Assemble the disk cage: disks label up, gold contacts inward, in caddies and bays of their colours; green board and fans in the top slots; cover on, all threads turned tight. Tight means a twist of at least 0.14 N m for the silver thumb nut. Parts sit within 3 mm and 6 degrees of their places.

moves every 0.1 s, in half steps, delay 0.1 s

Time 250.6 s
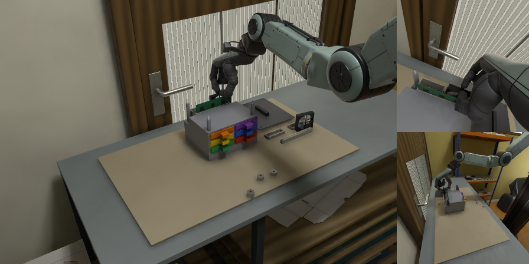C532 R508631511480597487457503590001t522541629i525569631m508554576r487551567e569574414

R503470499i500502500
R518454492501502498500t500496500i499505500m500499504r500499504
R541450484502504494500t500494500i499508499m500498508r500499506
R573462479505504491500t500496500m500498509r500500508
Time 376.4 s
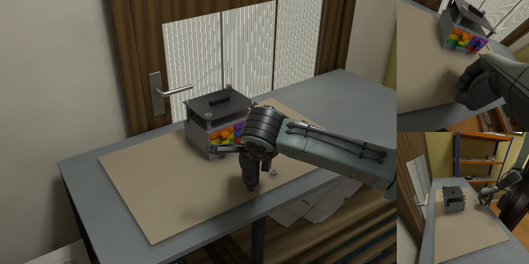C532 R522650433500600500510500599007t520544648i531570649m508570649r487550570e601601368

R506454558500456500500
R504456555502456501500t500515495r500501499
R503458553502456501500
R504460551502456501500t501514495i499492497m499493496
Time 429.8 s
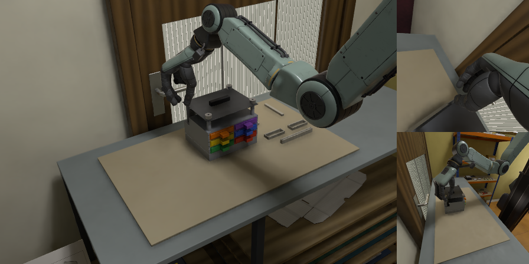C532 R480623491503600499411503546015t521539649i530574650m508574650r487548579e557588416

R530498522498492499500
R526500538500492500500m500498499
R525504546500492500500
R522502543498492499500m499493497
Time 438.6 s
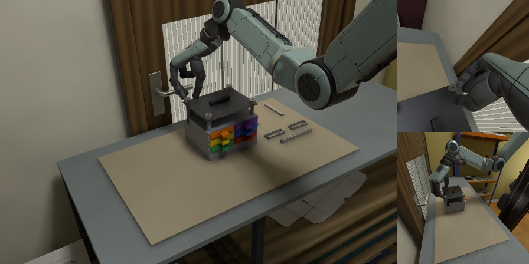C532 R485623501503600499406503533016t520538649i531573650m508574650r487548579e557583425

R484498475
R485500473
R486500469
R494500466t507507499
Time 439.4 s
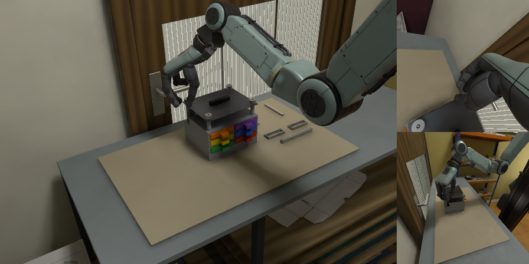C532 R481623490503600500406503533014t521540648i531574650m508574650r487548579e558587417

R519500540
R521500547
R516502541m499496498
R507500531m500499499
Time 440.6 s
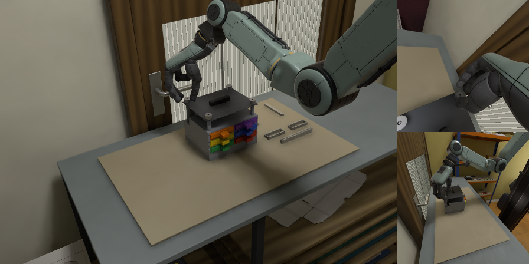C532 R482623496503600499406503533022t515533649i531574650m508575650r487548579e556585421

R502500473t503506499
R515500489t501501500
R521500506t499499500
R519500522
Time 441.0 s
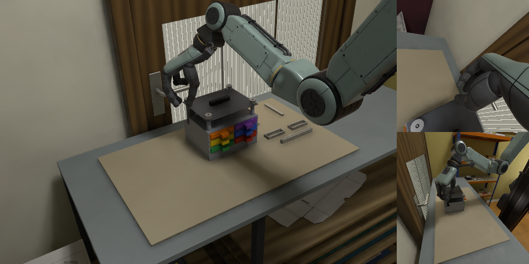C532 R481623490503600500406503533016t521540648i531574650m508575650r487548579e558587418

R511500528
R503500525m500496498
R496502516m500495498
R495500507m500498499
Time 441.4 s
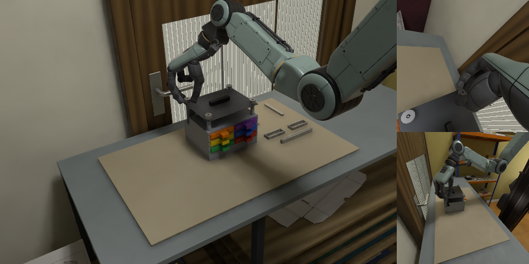C532 R484623495503600499406503533017t519538649i531574650m508576650r487548579e558586420

hold
Rm500501500
hold
R501500503
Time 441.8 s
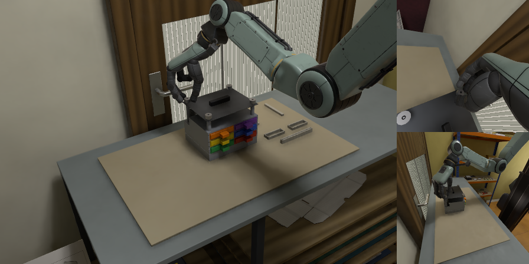C532 R483623496503600499406503533017t519538649i531574650m508574649r487548579e558585421

R509500505
R517500511
R518500520
R515500527i500498500
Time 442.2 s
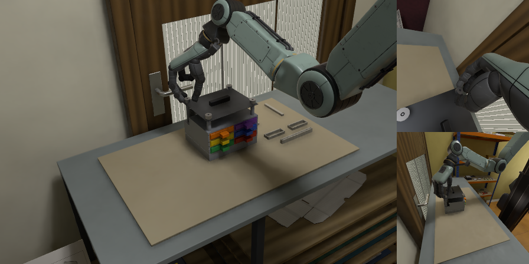C532 R485623497503600499406503533018t519538649i531576650m508574649r487548579e558585422

R505500526i499495499
R491500512i499495499
R482498495
R479500483i500500501
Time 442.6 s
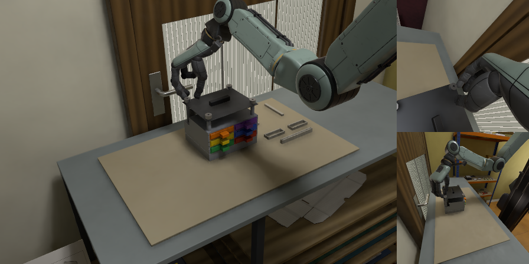C532 R486623502503600499406503533017t519538649i531574650m508574649r487548579e558583425

R480500475i500501500
R485500473
R486500471
R486500469t505504499
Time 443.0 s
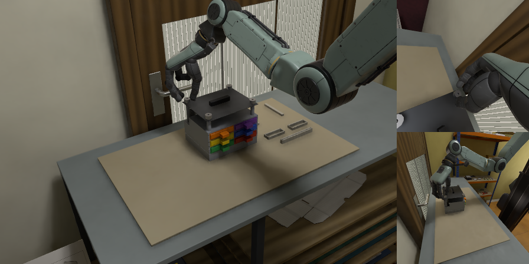C532 R482623497503600499406503534020t516535649i530574650m508574649r487548579e557584422

R493500467t506507499
R503500471t504506499
R513500488t501502500
R521500506t499499500
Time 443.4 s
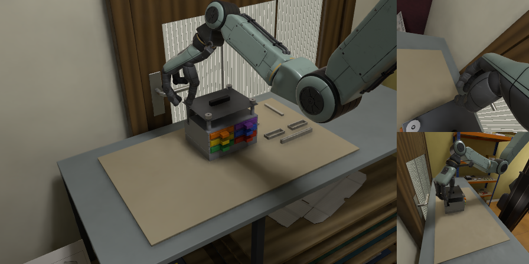C532 R481623491503600500406503533016t521539648i530574650m508574649r487548579e557587418

R519500522
R513500528m500499500
R503500525
R496502516m500495499
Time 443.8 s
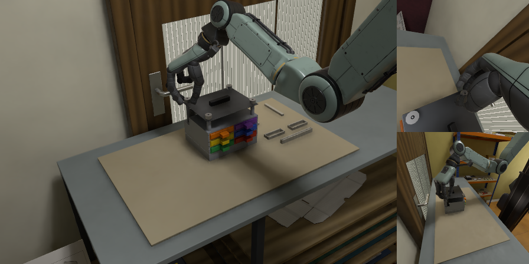C532 R484623494502600499406502533018t520538648i530574650m509578651r487548579e558586420

R495500507
Rm500499500
Rm500501500
hold
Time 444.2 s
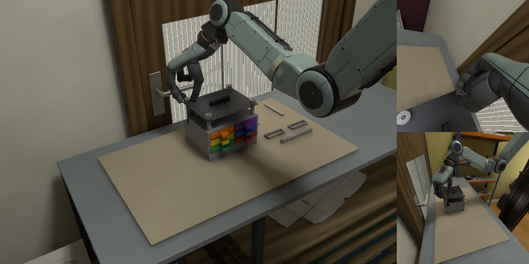C532 R483623496503600499406503533016t520538648i530574650m508573650r487548579e558585421

Rm500498500
R499502502500504500500t500504500i500496500m500495500
R500502500500506500500
R500502500500504500500t500499500m500495500
R498502499500502500500i500496500m499500500
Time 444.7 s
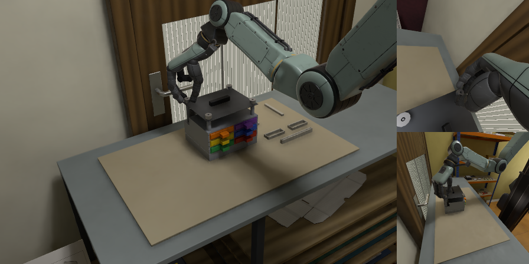C532 R483623496503600499407503536013t520539649i530571650m508570650r487548579e558585421

R498502499500502500500i500496500
R500500500500502500500i500496500m500501500
R502500501500502500500t500501500i500501500m500499500
R502500501500502500500t501511497i499496498m500495498r500500499
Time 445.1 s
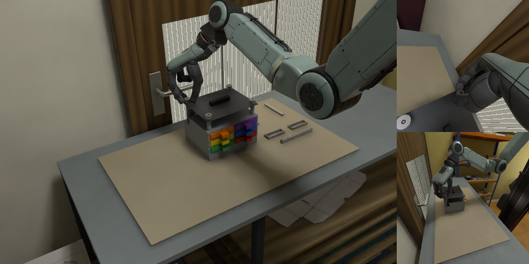C532 R483624496503600499407503537013t519537648i531568650m508570650r487548579e558586420

R502500501500502500500t501517495i499493497m500492496r500500496
R500500500t501515496m500493497
R500498500500502500500t501517495i498492497m500492497r500500496
R500498500500508500500t502520493i498490496m499491496r500500497
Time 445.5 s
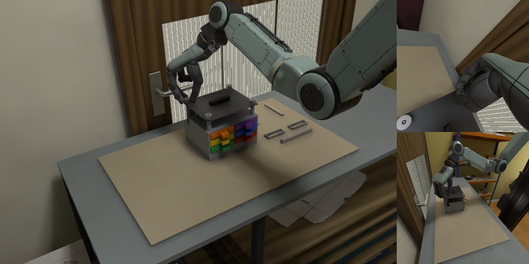C532 R483624496503600499408503538009t520540648i531568649m508568649r487549576e558586420

R500498500500532500500t502522493m499490495r500500497
R500498500500556500500t502523492i498488496m499489495r500501497
R498498499500566500500t502525491i497488495r500501497
R497498501502564501500t504527489i497487495m499488494r500501497
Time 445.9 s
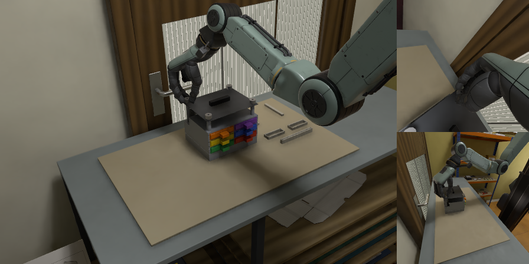C532 R483624496502600498419503559007t519541648i531567649m508567649r487549572e558588416

R499498502502540501500t507529488i497487494m499486493r500501497
hold
R499498502501502498500t509529488r500501498
R499498502r500502499
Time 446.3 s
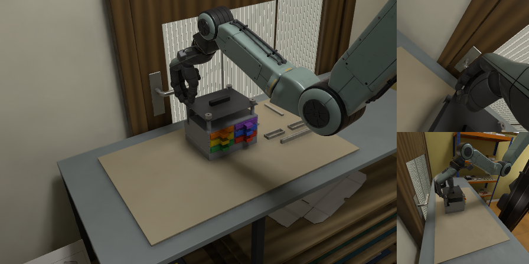C532 R483624496501600498441502580005t516542647i531565649m508567649r487550569e557589412

hold
R499498502500502500500
R499498502500518500500
R499498502500536500500t510529488m499486492
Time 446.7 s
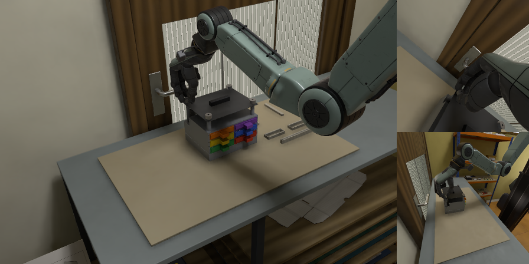C532 R483624496501600498442502581005t516542647i531565649m508567649r487552568e557589412

R499498502500544500500
R499498502500542500500
R499498502500526500500
hold
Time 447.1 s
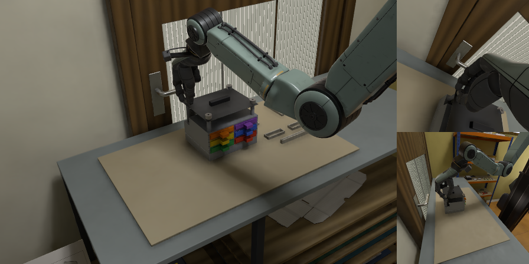C532 R483624496500600498467502595005t516542647i531565648m507567649r487552568e554589410

hold
R499498502499520497500t511529488i496488495m500486493
R499498502499540497500
R499498502500546500500
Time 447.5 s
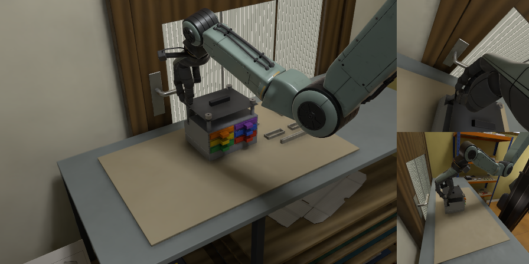C532 R483624496500600497477503597005t516542647i531565649m507567649r487552568e553589410

R500498500500544500500
R502498501500528500500t512529487i497487494
hold
hold
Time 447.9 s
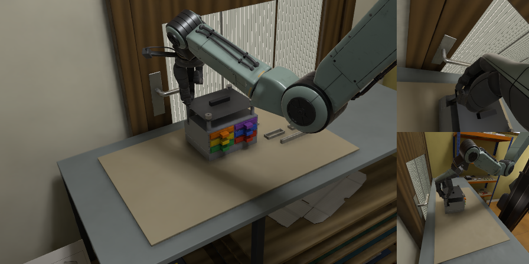C532 R483624496499600498506502600005t516542647i530565649m507568649r487552568e548586411

R499498502498520499500t513529488
R501498503498540499500
R502498501501546498500
R500498500501544498500
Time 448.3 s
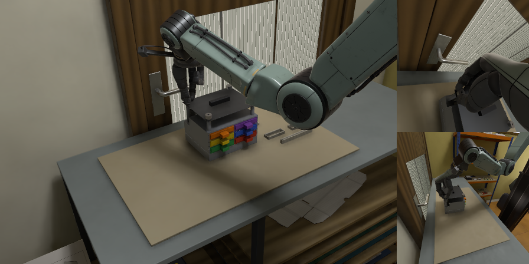C532 R483624496499600497520503598005t516542647i530565649m507568649r487552568e545584412

R502498501500528500500t514530487
R502498501
hold
Rt515530488
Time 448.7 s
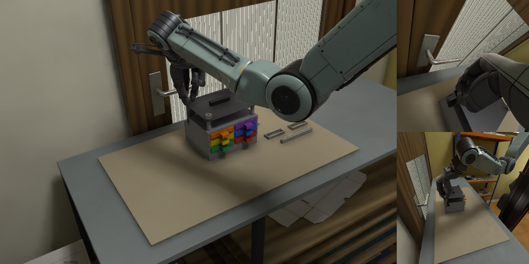C532 R483624496499600498539502592005t515542647i530565648m507568649r487552568e541581413

R502498501498502499500
R502498501498510499500
R502498501500518500500
R502498501500522500500t516530487
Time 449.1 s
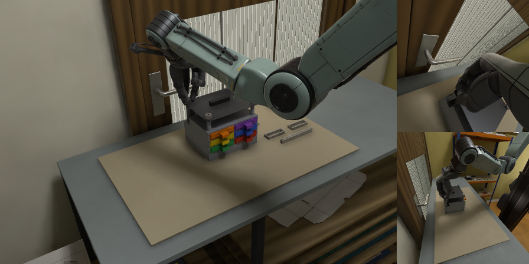C532 R483624496499600498543503590006t516542647i530565648m507568649r487552568e540581414

R502498501500522500500
R502498501500514500500
Rt517530487m499484491
hold
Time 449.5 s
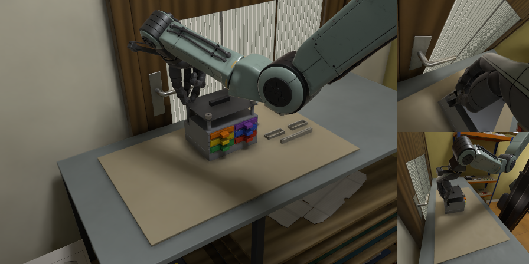C532 R483624496499600498553502585006t516542647i530565648m507568649r487552568e537578415

hold
Rt509516495i498493497m501492497
R502496501t499500500i500499500m501501501
Rt499499500i499500500m501503501
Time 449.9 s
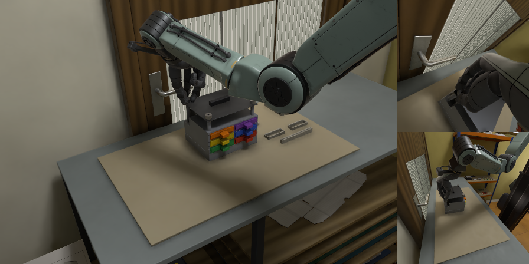C532 R483624496499600498553502585005t516542647i530566649m506566648r487552568e537578415

R502494501t500499500i499500500
R502480501t501499499i499500499m501502500
R503464497500498500500t501499500i500501499m501502500
R514458482500484500500t501496500i500505499m500506500r500500501
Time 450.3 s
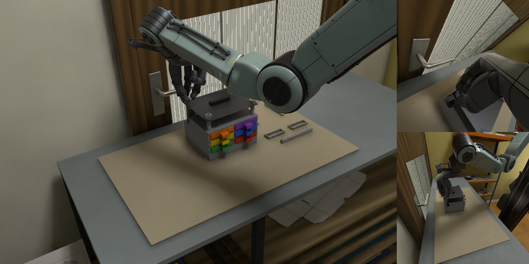C532 R483621497499600498554502584009t515540647i530567649m507569649r487552568e537578416

R524462466498470499500t502494501i501510501m500508501r500498505
R534472457498460499500t503495501i501509501m501507500r500499506
R540480451500452500500i500506501r500499506
R542486447500448500500t502499501i500503501m501502500r500499506
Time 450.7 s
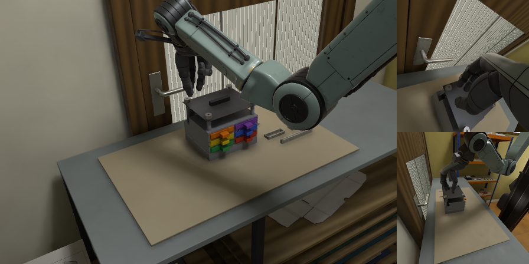C532 R489613489499600498532503595023t518534648i531576649m507577649r487551573e544584411

R542492446500446500500r500498505
R542500446498448499500r500498504
R536504456498458499500
R524506471500472500500
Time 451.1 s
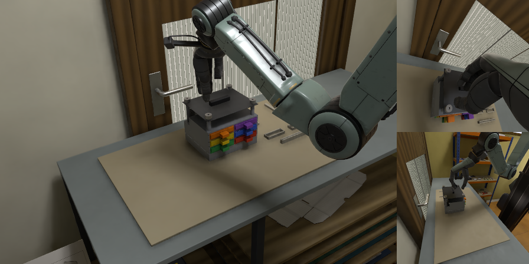C532 R498612477500600498493502600026t519534649i531578650m508578649r487549579e559594400

R511504487500486500500r500500501
hold
R498502499
R498502499498500499500
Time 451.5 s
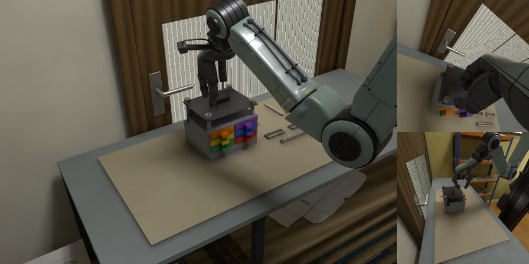C532 R500612475500600498483502599025t519534649i531578650m508578649r487548580e564597396

hold
hold
hold
hold
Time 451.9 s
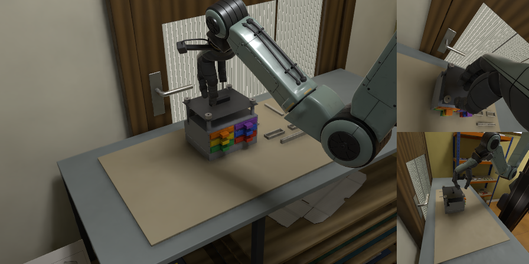C532 R500612475501600497483503599025t519534649i531578650m508578649r487548580e564597396

hold
hold
hold
hold
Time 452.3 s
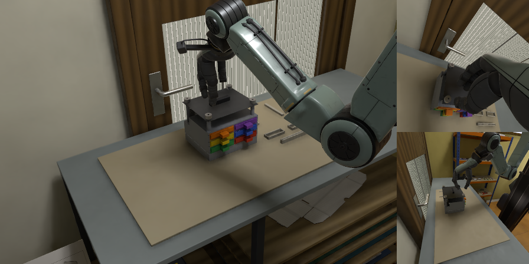C532 R500612475501600497483503599025t519534649i531578650m508578649r487548580e564597396

hold
hold
hold
hold
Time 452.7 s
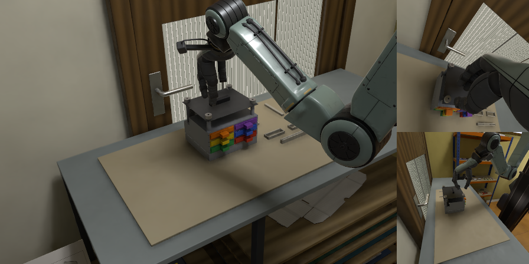C532 R500612475501600497483503599025t519534649i531578650m508578649r487548580e564597396

done
